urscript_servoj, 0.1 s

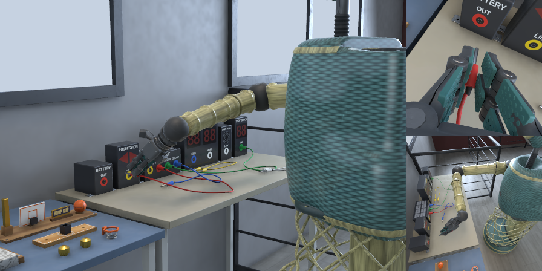R joints 86 7 80 106 34 77 91, 702 284 112, 71 25 -66, 34 -94 0, 14. Torso joints 622. Base. Camera -850 1317 515, 74 -65 -15, -66 -75 0
servoj([1.4990, 0.1161, 1.3918, 1.8515, 0.5877, 1.3457, 1.5837])
rq_move(224)
set_torso([0.622])
set_base([0.000, 0.000, 0.0000])

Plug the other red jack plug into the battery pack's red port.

servoj([1.4759, 0.0369, 1.3841, 1.7129, 0.5739, 1.3730, 1.6295])
rq_move(255)
set_torso([0.620])
set_base([0.000, 0.000, 0.0007])
